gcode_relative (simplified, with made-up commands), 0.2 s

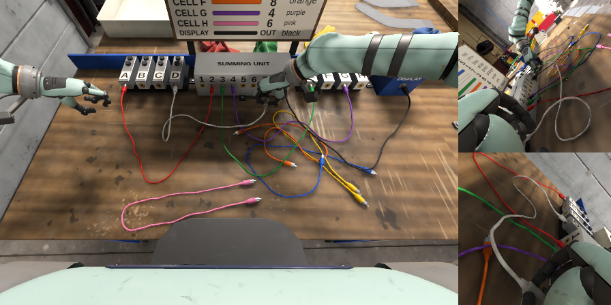R 503 -106 77, 1 0 -100, 26 97 0, 2, tips 16 28 90, 15 48 92, 5 38 53. L 431 321 143, 9 -28 -96, -28 91 -30, 14, tips 14 -21 91, 15 -58 92, 6 -37 62. Base. Head 0 57. Camera 111 1 529, 46 0 -89, 0 -100 0

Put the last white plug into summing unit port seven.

T1 G91 G1 X1.6 Y-6.9 Z-5.6 A-0.2 B0.0 C10.1 S0.0
T2 G91 G1 X-0.2 Y-0.4 Z0.2 A0.0 B0.0 C0.0 S14.2
